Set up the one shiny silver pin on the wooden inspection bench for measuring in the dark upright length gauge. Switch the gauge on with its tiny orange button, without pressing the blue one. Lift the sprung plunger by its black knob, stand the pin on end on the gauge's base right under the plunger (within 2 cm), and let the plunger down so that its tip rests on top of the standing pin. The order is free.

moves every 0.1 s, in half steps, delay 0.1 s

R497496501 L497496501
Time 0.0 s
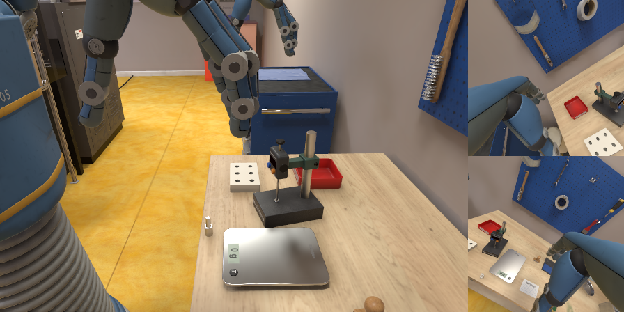C527 R475530340500600500600500501154t526483696i537667699m507668700r478668694e365413391 L515534489500600500400500499153t526517696i537333698m507332700r478331694e383419498

Ri499500500m500497500
Ri496500500m500469498r500484502
R496498502i493500499m501430477r500434490 L496498502
Ri492500499m503415440r502407454
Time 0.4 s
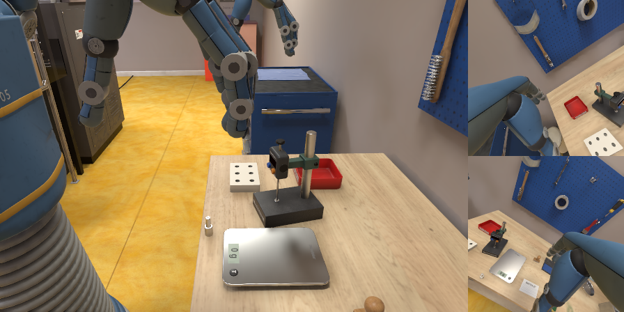C527 R475530340500600500600500501140t526483696i533666698m507631695r478642695e365413391 L515534489500600500400500499153t526517696i537333698m507332700r478331694e383419498

Ri494501499m503439433r504421417
Rm503475453r504464427
Rm501494482
Rm500498490r500500489
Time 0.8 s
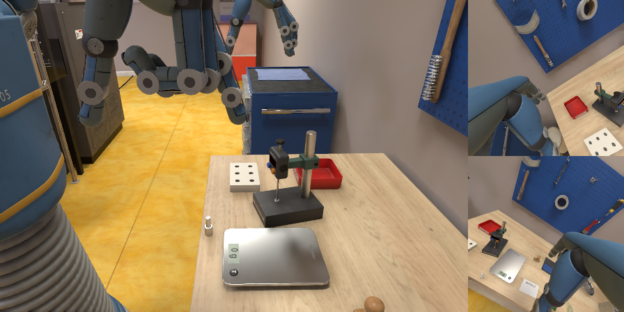C527 R475530340500600500600500501111t527482696i527668697m511570627r482564609e365413392 L515534489500600500400500499153t526517696i537333698m507332700r478331694e383419498

Rm500500493
hold
hold
Li499500500m500503500
Li496500500m500531498r500517502
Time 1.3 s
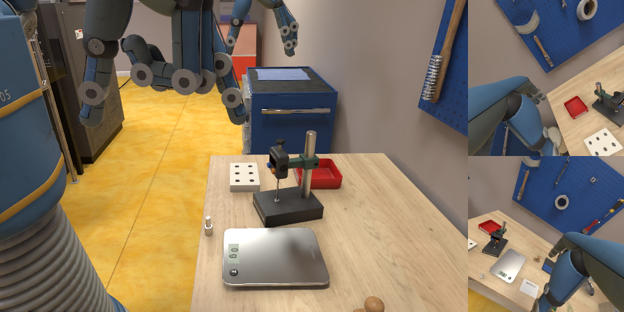C527 R475531340500600500600500501111t526482696i527668697m511570620r481564607e365413391 L515534489500600500400500499153t526517696i537333698m507332700r478331694e383419498

Li493500499m501569477r500566490
Li492500499m503585440r502593454
Li494500499m503561433r504578417
Lm503526453r504536427
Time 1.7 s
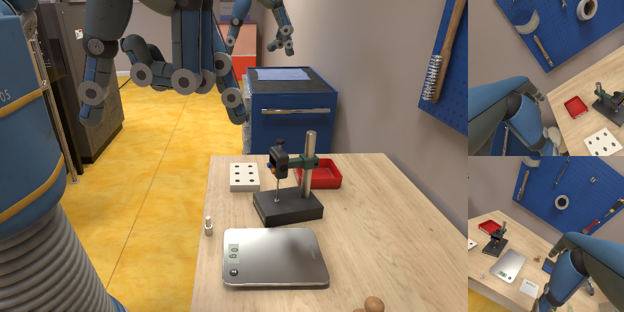C527 R475530340500600500600500501111t526482696i527668697m511570620r481564607e365413391 L515534489500600500400500499116t526517696i529333698m509417657r479417665e383419498

Lm501506482
Lm500502490r500500489
Lm500500493
hold
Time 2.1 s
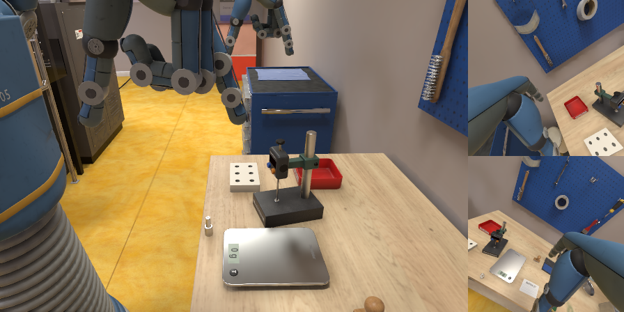C527 R475530340500600500600500501111t526482696i527668697m511570620r481564607e365413391 L515534489500600500400500499110t527518696i527334697m511430625r482436608e383419498

hold
hold
Re505496475
Re496486451
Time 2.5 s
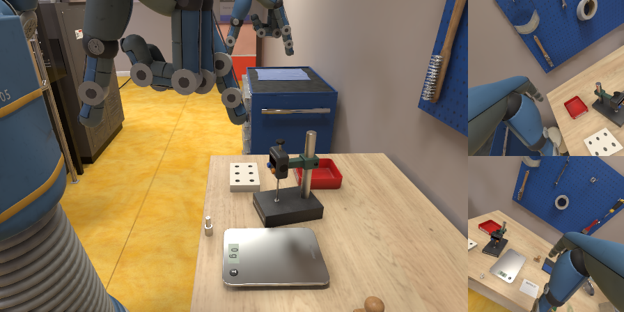C527 R475531340500600500600500501111t526482696i527668697m511570620r481564607e365413391 L515534489500600500400500499110t527518696i527334697m511430620r481436607e383419498

Re489480436
Re489482436
R497496501e491486437
Re493488438
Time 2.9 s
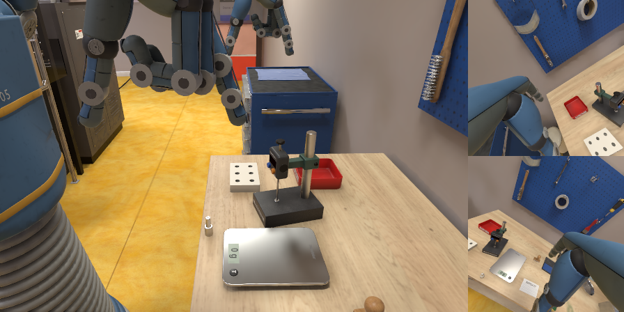C527 R475531340499600500600501501111t527482696i527668697m511570620r481564607e360408379 L515534489500600500400500499110t527518696i527334697m511430620r481436607e383419498

Re496490440
R497500505501502498500t500507502i499485503e500494449 L498498496t500493502i499516503
R496510511504506498500t500511502i499480503e505498464 L499502490498500499500t500489502i499520503
R492526521507510497500t500511501i500483501e511502474 L499506478496500500500t500489501i500517501
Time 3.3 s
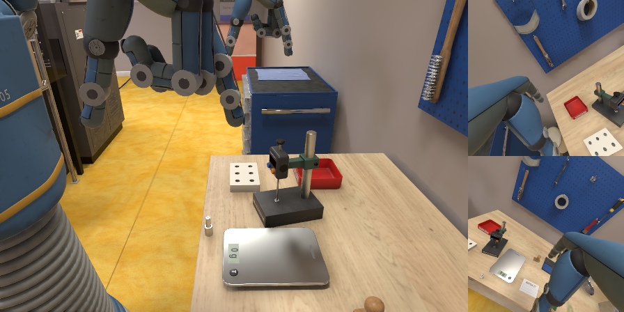C527 R475532340500600501600500499097t527489698i526654700m511570620r481564607e357406370 L515534488500600500400500499097t527511698i526348700m511430620r481436607e383419497

R492538530509514493500t500512500i500490500e513504470 L502510469496498500500t500488500i500511500
R490550536511520493500t500510500i500490500e513504454 L504512458494498499500t500490500i500510500
R489560542514524492500t500511500i500488500e515504420 L506514448492498498500t500489500i500512500
R486564543516524493500t500511500i500490500 L505516445491500499500t500489500i500511500
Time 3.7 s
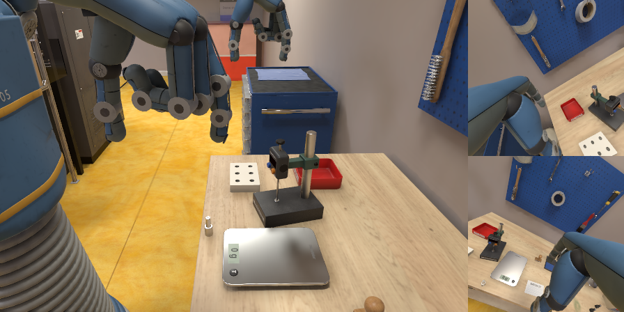C527 R474539346503600506599497489079t527501698i526641700m511570620r481564607e357406366 L516537482500600497400500498078t527499698i526361700m511430620r481436607e384421495

R486564543514524492500t500511500i500490500e522520346 L506516443491500499500t500489500i500511500
R486562543514522492500t500510500i500489500e533536336 L506518443491498499500t500489500i500512500
R487562546516522493500t500510500i500489500e547554339 L507516441489498498500t500490500i500512500
R489564547516524493500t500510500i500488500e562568357 L506518439489498498500t500490500i501512500
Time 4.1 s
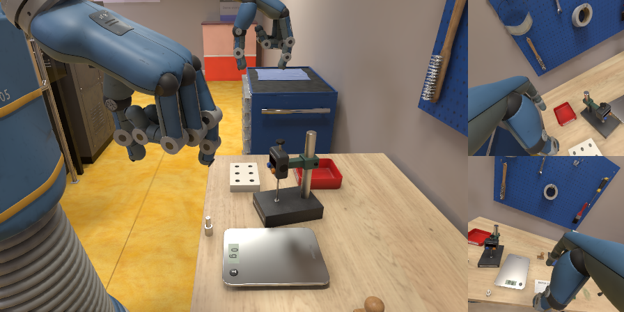C527 R473553355511598514595494471056t527516698i527625700m511570620r481564607e359410334 L518541469500600491400500497054t527484698i527378700m511430620r481436607e388424491

R487568548517524494500t500510500i501488500e578578381 L507520441489498498500t500490500i501512500
R486570550517524491500t500510500i501489500e586580409 L508520440489498498500t500490500i500506500
R486570550518524492500t499510500i500494500e594580435 L508518440489500498500t500490500i500504500
R486572550518524492500t500510500i500496500e597580458 L506520439489500498500t500489500
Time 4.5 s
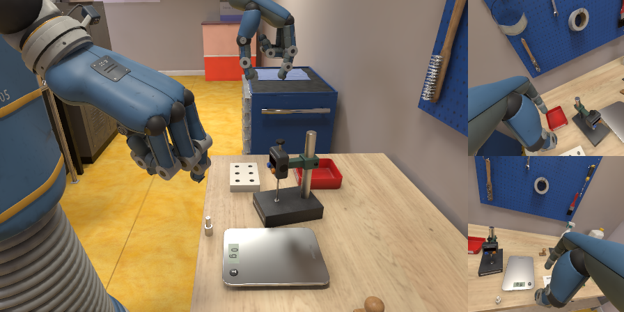C527 R471566364519596521589492454037t526528698i528613700m511570620r481564607e372423316 L520545457500599485400500496037t527471698i527387700m511430620r481436607e391427487

R487570548517524494500t500505500e601578479 L506518439489498498500t500499500i500503500
R486572550517524494500t501507499i501491498m500500498r500501498e603570510 L505518438489498498500t500492498i501510498m500500497r500500497
R486572550517524494500t500505500i500499500m500499500r500501500 L505520438489498498500t500495500i500501500m500500499r500500499
R485574552516524493500t500508499i500494499m500500498r500500498 L506520439489498498500t500491499i500506499m500500499r500500499
